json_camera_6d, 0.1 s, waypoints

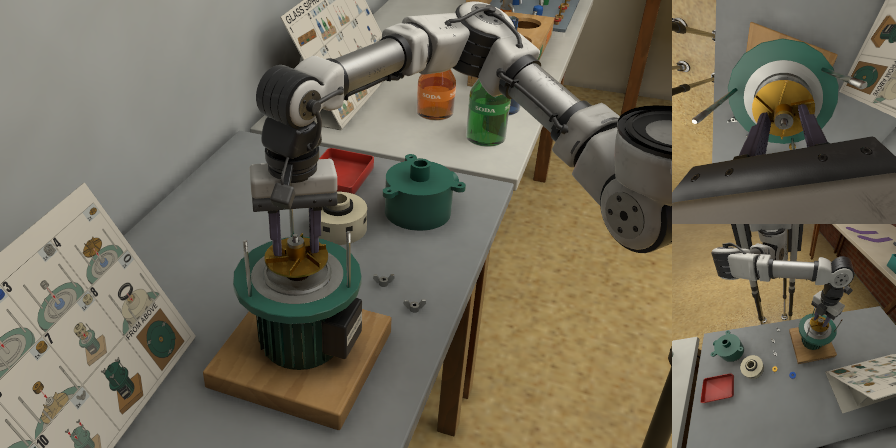R -56 28 1052, 0 82 57, -99 8 -11, 40. Base. Camera 845, -1 -82 -57
{"arm": {"position": [-0.056, 0.028, 1.052], "rotation": [0.137, 0.565, -0.814, -0.991, 0.079, -0.113], "gripper": 0.040}, "base": [0.000, 0.000, 0.000]}

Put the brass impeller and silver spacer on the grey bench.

{"arm": {"position": [-0.056, 0.028, 1.052], "rotation": [0.153, 0.562, -0.813, -0.988, 0.090, -0.124], "gripper": 0.000}, "base": [0.000, 0.000, 0.000]}
